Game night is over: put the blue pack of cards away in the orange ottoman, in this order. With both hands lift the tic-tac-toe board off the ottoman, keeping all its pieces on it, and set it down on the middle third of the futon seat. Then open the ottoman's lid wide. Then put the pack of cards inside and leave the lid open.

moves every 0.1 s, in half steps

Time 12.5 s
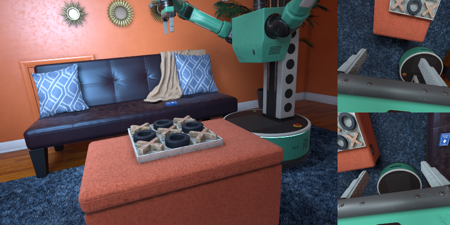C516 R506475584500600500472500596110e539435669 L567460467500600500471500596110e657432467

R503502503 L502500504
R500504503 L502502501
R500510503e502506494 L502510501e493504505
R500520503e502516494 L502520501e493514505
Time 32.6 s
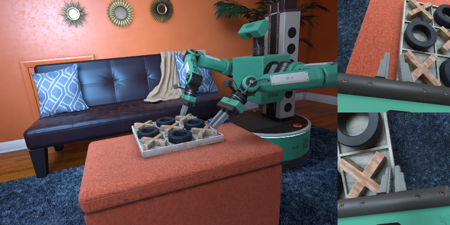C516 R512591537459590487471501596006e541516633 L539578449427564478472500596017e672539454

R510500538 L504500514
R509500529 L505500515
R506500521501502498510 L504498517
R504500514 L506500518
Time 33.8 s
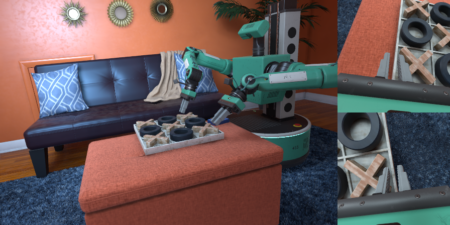C516 R512584544460591488472500596016e540511639 L542578459427564478471500596017e674541454

R441450483498500509500e510486488 L504500517
R417468474497500513500e508504478 L505500512
R400488470494500516500e503522469 L504502511
R392500466493500520500e504534461 L502502510
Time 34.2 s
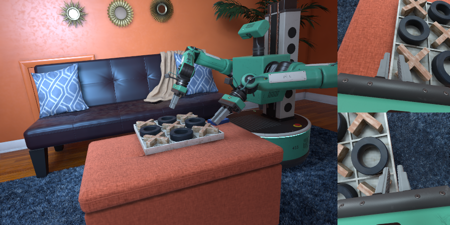C516 R496577539453587486472500596016e541512635 L543578461427564478471500596017e674541454

R390502466492500525500e505540457 L502500510
R392504466492500525500e508544454 L503500508
R400502470492500522500e509546452 L502498507
R424502475494500516500e511540459 L502500504
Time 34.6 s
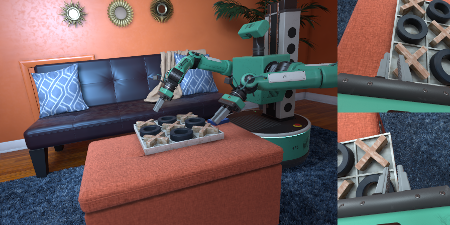C516 R474577532440578482472500596016e543521626 L544578463427564478471500596017e675541454

R451502484495500512500e509528468 L502500504
R475500492 L502500504
hold
hold
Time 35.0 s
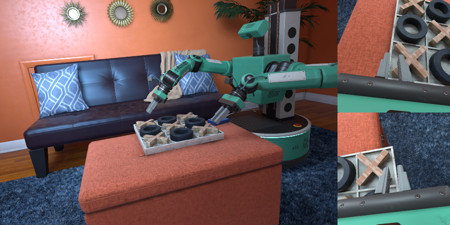C516 R467577530436575481472500596016e544526622 L544578463427564478471500596017e675541454

hold
R494504500 L493504496
R484510497 L484508494
R471520491 L472516487
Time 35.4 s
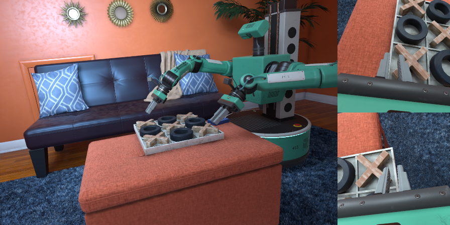C516 R465578529436575481472500596016e544527621 L542579462427564478472500596017e673540454

R464524487 L466522484
R465532491 L468530486
R475536495 L476534488
R488536498 L488536492
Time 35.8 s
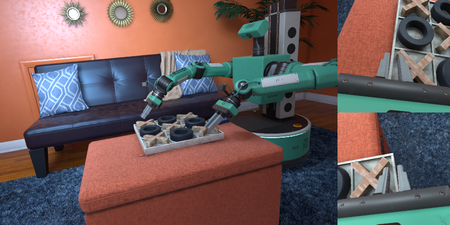C516 R458584527436575481472500596016e547538613 L536585459427564478472500596017e667539453

R497534500 L496534499
R500528503 L500528503
R502524501 L500522503
R502516501 L502522501
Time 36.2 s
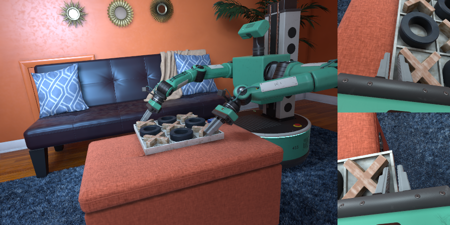C516 R458590527436574481472500596016e548542612 L535589459426563478472500596017e666540453

R502512501 L502524501
hold
hold
hold
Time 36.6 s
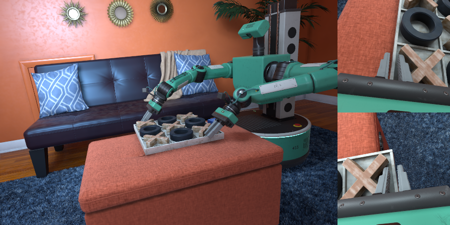C516 R458591527436574481472501596016e548543612 L535592459426564478472500596017e665540453

R500508503500500500484 L500502500500500500483
hold
hold
R500508506 L500502500
hold
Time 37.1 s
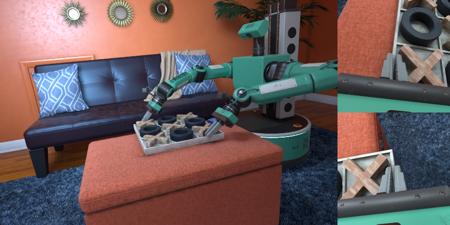C516 R458591526436574480471501596006e548543612 L535592459426564478472500596006e665540453

hold
R500498503 L500496500
R500490503 L500490500
R500480506 L497480503
R497466513 L495468509
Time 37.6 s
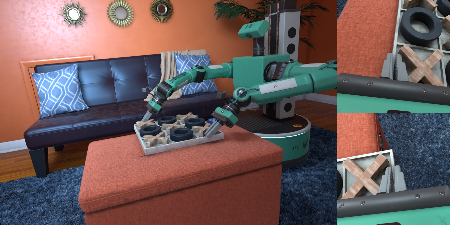C516 R458590526436575481472500596006e548542612 L535592459427565478472500596006e665540453

R495452527499502502500 L490454521499502502500
R493450539e477446536 L485452530
R488454558499504502500 L478454544499506502500
R485460574502506501500 L470462556500506503500
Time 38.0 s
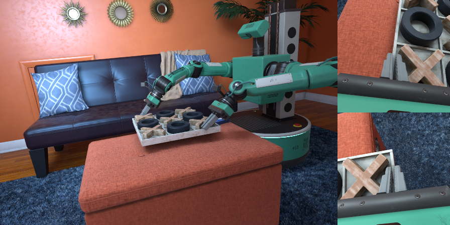C516 R456584532436574482473500596006e543533620 L532585463427565479473500596006e662537453

R479470590500508500500 L464472569500508503500
R477482598500508500500 L459484576500508503500
R474490604500508500500e471464583 L454490582499510502500
R475492600500508500500e478470576 L457492579499510502500
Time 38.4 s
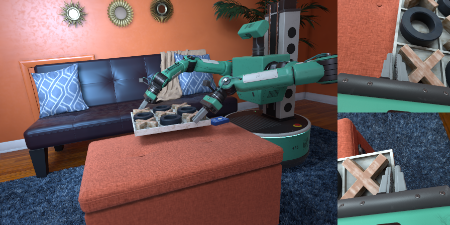C516 R451580553435575485479501598006e536525638 L523581479425565483479500598006e650533455

R485492566e486480544 L474494552
L493496520
hold
hold
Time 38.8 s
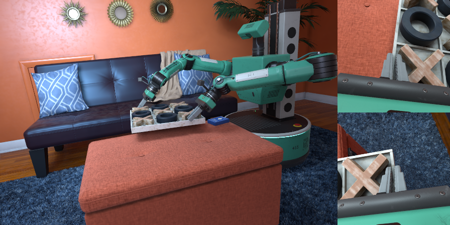C516 R449580561435575487481500598006e534522645 L519581486425564485481500598006e644532456

hold
hold
R500492506
hold
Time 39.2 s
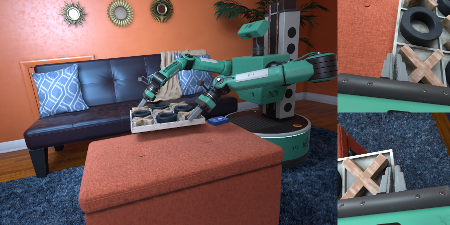C516 R449579561435575487481500598006e534522645 L519581486425564485481500598006e644532456

R500492506
hold
hold
R489494546500504503500 L484494534500504500500
R479494590500508503500 L464494567500508500500e436480519
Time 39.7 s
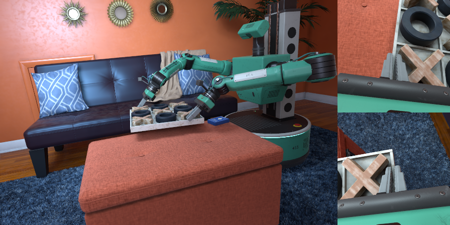C516 R448579566434574488482500598006e534522647 L516581490425564487483500598006e642532456

R469494616500510500500 L450494589499510502500e420474526
R473494611500510500500e492482574 L453494586499510502500e423478529
R473492609502510501500e494484571 L454494584500510500500e424482530
R475492610502510501500e497486571 L454494584500510500500e423482534
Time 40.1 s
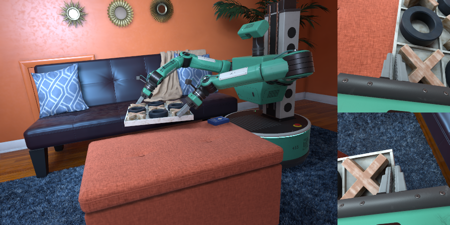C516 R442579588434575492489500599006e532519663 L506581508424565492489500599006e626528462

R473494611502510501500e498490570 L453494586500510500500e425484539
R473494611500510503500e501492567 L454494584499510502500e425486541
R473494611500510503500e502494565 L453494586499510502500e425488544
R475496610502510501500e504500564 L454498584500510503500e429490547
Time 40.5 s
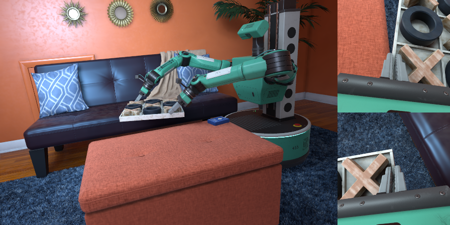C516 R437579610433574496495501600006e532517678 L495581525424565496496500600006e611526470

R475500610500510500500e500520568 L454500584502510501500e429492550
R476502608500510500500 L453502583499510502500e430498554
R475504610502510501500 L453502586499510502500e434498556
R474506607502510501500 L454506584500510503500e437500559
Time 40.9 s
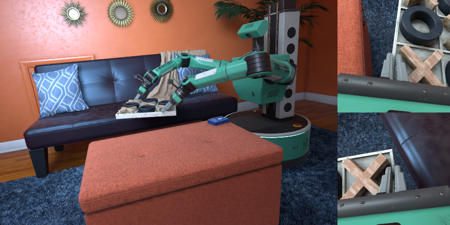C516 R432581631434575501501500600006e533520693 L484583543424565501502500600006e596526481

R474506607502510501500 L453506583502510501500e438500563
R477506607502510501500 L453506583500510500500e439506566
R477504607500510503500 L453506583499510502500e443508567
R476504605500510503500 L454504584500510503500e446508570
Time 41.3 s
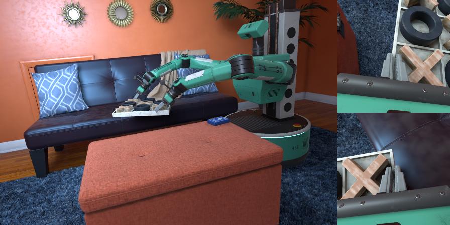C516 R428584649434575504507501600006e535523703 L475585559424565506508500600006e583528494

R476504605502510501500 L454506584502510501500e448510574
R479504605502510501500 L453506583500510500500e451512576
R479504605502512501500 L453504583499510502500e455510580
R477504604502510501500 L453504583500508503500e458512583
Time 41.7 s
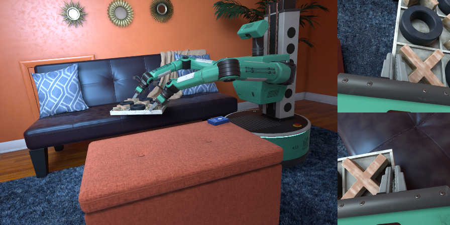C516 R422587673434575509514501599006e537526711 L463588579425565511515500599006e573531510

R477506604502510501500 L453506583500508503500e461518585
R480506604502510501500 L453504583500510503500e464522588
R480504604502510501500 L453504583502510501500e469526592
R478504602503510503500 L451504582502510501500e472530597
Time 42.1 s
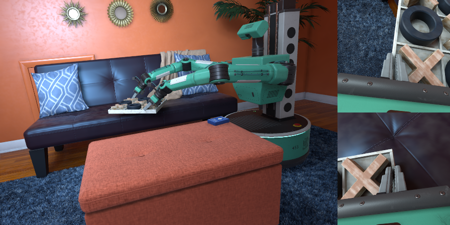C516 R417589694435575513520501598006e539530717 L452590598426565516521500598006e566537529

R479506598503510503500 L454506579500508503500
R482508592502510501500 L456508576500508503500
R485512582502510501500 L463512565500508503500
R488514569 L468514556500506503500
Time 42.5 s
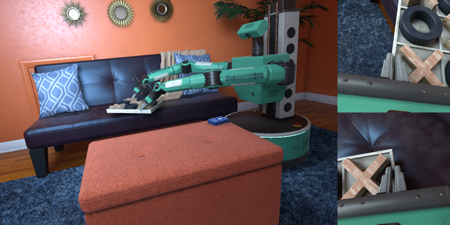C516 R414592710436575516525501597006e539535719 L444593612427565520526500597006e562546551

R491518550502506501500 L478518539500504503500
R494518537502504501500 L485518527502504501500
R497514521 L491516511
R500510513 L497512503
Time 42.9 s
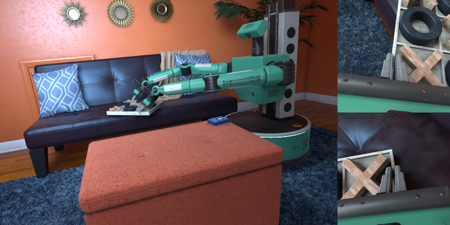C516 R412598718437575518528500596006e538540718 L440599620427565522529499596006e563553566

R500506506 L501506498
R503504503 L502504494
hold
R503506503502502501500
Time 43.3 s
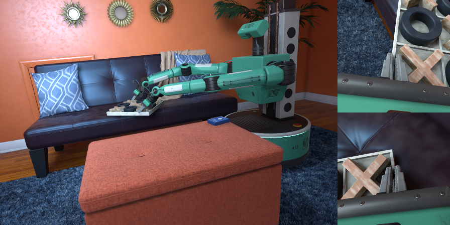C516 R412598718436575518528501596006e538541718 L439599620427564522529499596006e563555567

hold
hold
R503500503 L501506496499500502510
R503498503 L501504496
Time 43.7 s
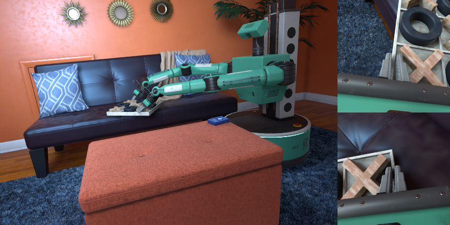C516 R412598718436574519528500596006e538541718 L439600619426564522528500596016e563555567

R503498503
hold
L504492498
R502502504 L504480498
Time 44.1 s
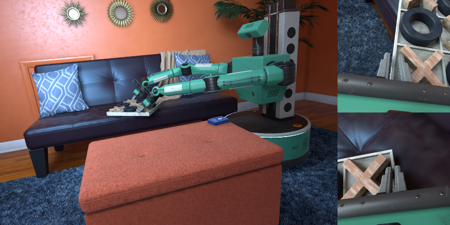C516 R412597718436574519528500596006e538541718 L439599619426564522529500596016e563555567

R499502510 L508462494498500499500
R497502519 L513448485500500497500
R496504533 L526438464501498496500
R492502543 L540436447501496496500e498424401
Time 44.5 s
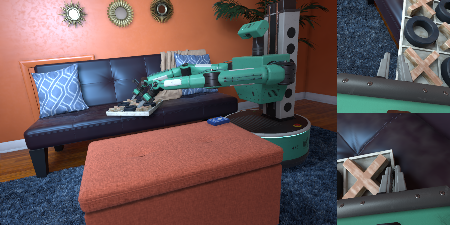C516 R410597722436575518528501596006e537542717 L442588614427566521527500596016e562548558

R491502548 L551436431501494493500
R489502546 L559440424501494490504
R493500536 L566452422500492487500
R495506525502500501510 L575464425502490486510e528442406
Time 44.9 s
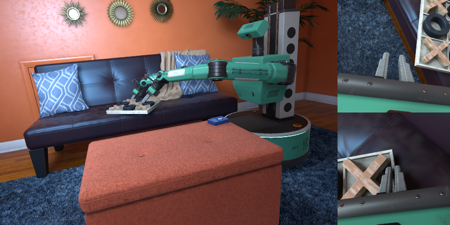C516 R408598730436575519528501596006e536547714 L454577600431570517522498597028e565533535

R497504513 L585480425501486483500e533446412
L592490423501484480508e536456415
L595500426501484477500e538464422
R504498498 L595500426501484477507e540468426
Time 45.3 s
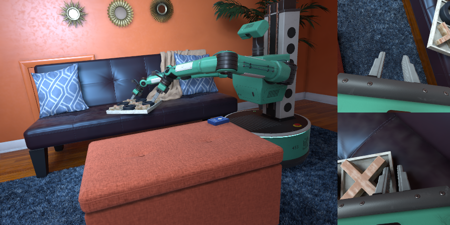C516 R407598732436574519528500596016e535548712 L473574584439579511511494599043e572523516

R504492498 L596500427501484477500e543472429
R504482498 L596500427501484477508e544474433
R505468497 L596500427502482476500e547476435
R508452494 L596500427502482476507e550476438
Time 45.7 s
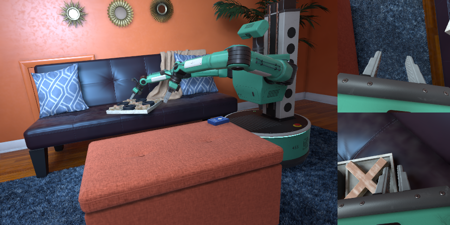C516 R408594731436574519528500596016e535546713 L492574569451587506497492600058e582518501

R516438482e512448520 L598500428501484477500e552482439
R523430470e519436530 L598500428501484477508e556484440
R534426460 L596500427501482477500e557488443
R541430449 L596500427501482477508e560486446
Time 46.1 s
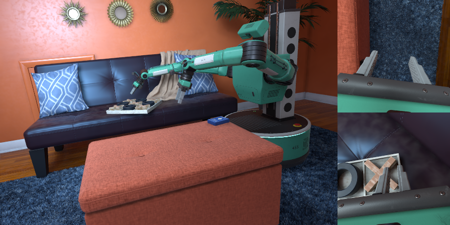C516 R413580725436574519528500596016e540534720 L512573555464593502484492598073e594515488

R548442438 L598500428502484476500e564490447
R550456429 L598498428502484476507e565494448
R550472419 L597500430501484477500e566498451
R551482415e514484515 L595498429501482477508e570498452
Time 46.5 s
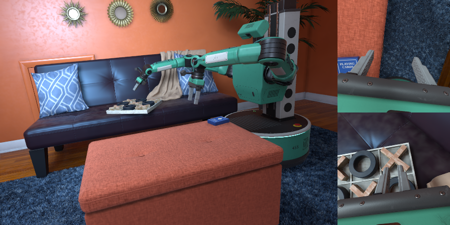C516 R423571709436574519528500596016e546524727 L532573540478598500472494596088e608514476

R549488418e509496511 L596498427501482477500e573500455
R544492427e505492504 L597498430501484477507e576504457
R534492445 L594500433503484479500e573508460
R522496461 L586500436503484479500e568510466
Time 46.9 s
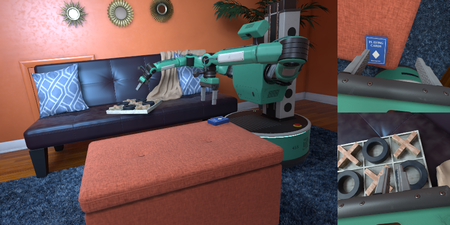C516 R431570696436574519528500596016e548523729 L551572526493600500460498592096e624516467

R511498481 L566498451501488483500e552506476
L544500470500492487500
L521500484
R502502501 L508502494500498497503
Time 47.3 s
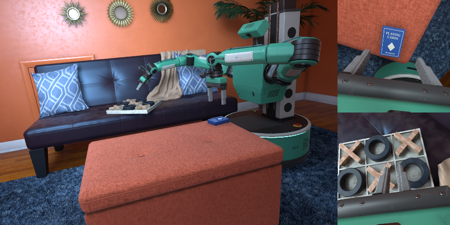C516 R432569694436574519528500596016e548522728 L559571520500600500456500590096e632517463

L501502498500500500500
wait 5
R501500498
R503502497
hold
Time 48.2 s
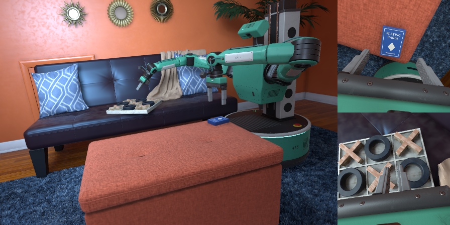C516 R432569694436575519528500596016e548522728 L559572520500600500456500590099e632517462

L503502500
hold
R503500500
R513500490499500502500 L500512500
